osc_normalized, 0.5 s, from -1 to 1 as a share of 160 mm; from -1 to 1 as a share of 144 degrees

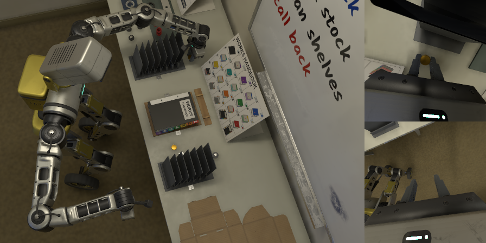R 355 -414 247, 0 0 -100, 34 -94 0, 44. L 505 410 41, -18 -9 -98, -47 88 0, 24. Base. Camera 501 -643 1916, 1 35 -94, 99 15 6

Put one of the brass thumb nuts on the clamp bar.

[0.000, 0.000, 0.000, 0.000, 0.000, 0.000, 0.19, -0.014, -0.068, 0.781, -0.003, -0.001, 0.025, 1.00, 0.000, 0.000, 0.000]
